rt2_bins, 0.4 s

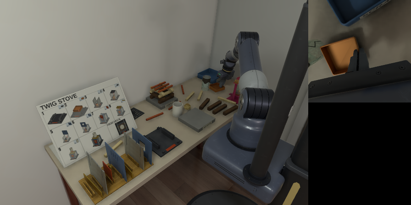R 501 -493 20, 19 -3 -98, -22 -98 -1, 2. Base. Camera -210 749 748, 63 -56 -54, -66 -75 -1

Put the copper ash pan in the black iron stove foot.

0 128 129 190 129 128 129 255 128 128 128
